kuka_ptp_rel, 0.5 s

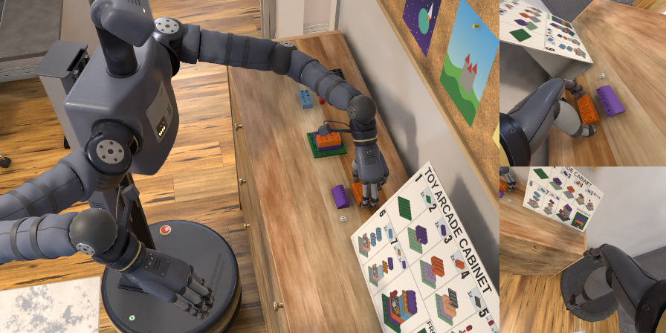R joints 59 119 -33 109 114 -75 2, 337 -509 277, 0 0 -100, 100 0 0, 96, tips 15 -12 123, 21 106 124, 4 106 125, -13 107 122, -28 104 102. L joints 77 14 -72 62 86 -62 -23, 653 -15 24, 0 0 -100, -43 90 0, 70, tips 15 -4 124, 24 -89 125, 6 -89 125, -10 -40 66, -21 -39 59. Torso joints 705. Base. Camera 606 -930 1187, -17 62 -77, 97 22 -4

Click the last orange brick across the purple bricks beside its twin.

L: PTP_REL {A1 -0.11, A2 -0.05, A3 -0.01, A4 -0.09, A5 -0.05, A6 0.09, A7 -0.08}
L: GRIP(62.1)
L: SET_thumb({thumb_x 0.1, thumb_y -6.2, thumb_z 0.0})
L: SET_index({index_x 0.0, index_y 3.1, index_z 0.0})
L: SET_middle({middle_x 0.0, middle_y 4.1, middle_z 0.0})
